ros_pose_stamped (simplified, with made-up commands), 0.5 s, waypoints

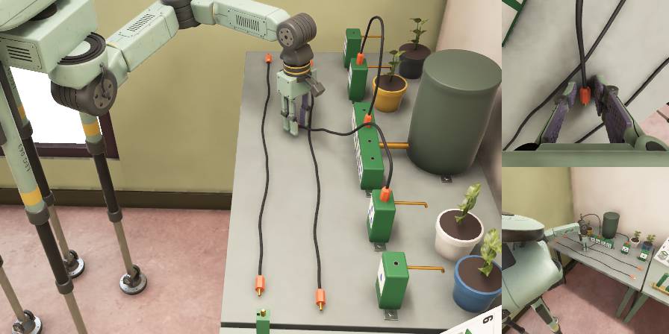R 669 218 25, 7 -5 -100, -54 -84 0, 30. Base. Camera 939 -894 905, -25 70 -67, 95 33 -1
pose: {position: {x: 0.6693, y: 0.2179, z: 0.0250}, orientation: {x: 0.958, y: -0.284, z: 0.039, w: 0.012}}
gripper: {position: 0.0302}
base: {forward: 0.0000, left: 0.0000, turn_left: 0.000}

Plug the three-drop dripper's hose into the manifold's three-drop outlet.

pose: {position: {x: 0.6692, y: 0.2179, z: 0.0252}, orientation: {x: 0.958, y: -0.283, z: 0.039, w: 0.012}}
gripper: {position: 0.0003}
